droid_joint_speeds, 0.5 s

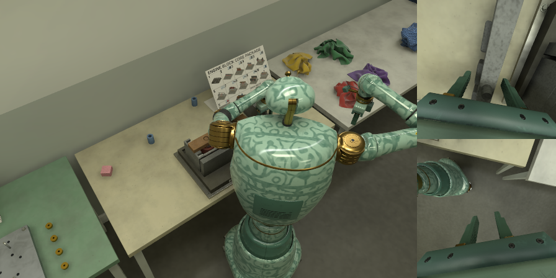R joints 103 77 -79 130 148 -129 32, 346 -329 1107, 1 -1 -100, 93 -36 1, 36. L joints 59 12 -55 81 97 -132 -37, 510 74 902, 0 0 -100, -68 73 0, 68. Torso joints 350. Base. Camera -804 97 2221, 64 15 -76, 18 -98 -4

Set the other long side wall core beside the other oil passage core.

[0.00, 0.00, 0.00, 0.00, 0.00, 0.00, 0.00, 0.67, 0.00, 0.00, 0.00, 0.00, 0.00, 0.00, -0.01, 0.75, 0.000, 0.000, 0.000, 0.000]
